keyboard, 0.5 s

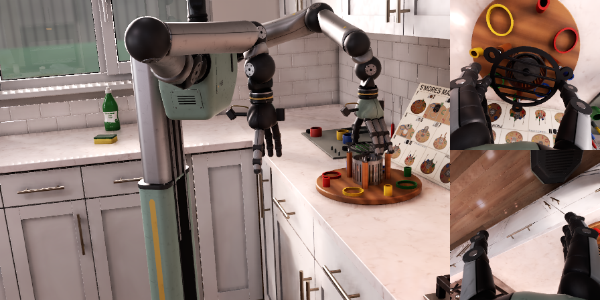R 76 381 1329, 0 100 0, 30 0 95, 126, tips 0 -75 145, 23 74 147, 0 74 147, -23 74 147. L 409 434 1593, 0 100 0, -35 0 94, 113, tips 0 67 145, 23 -79 144, 0 -64 148, -23 -84 143. Base. Camera 573, -2 26 97, 100 7 0

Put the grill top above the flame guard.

L> d1 w3 x15
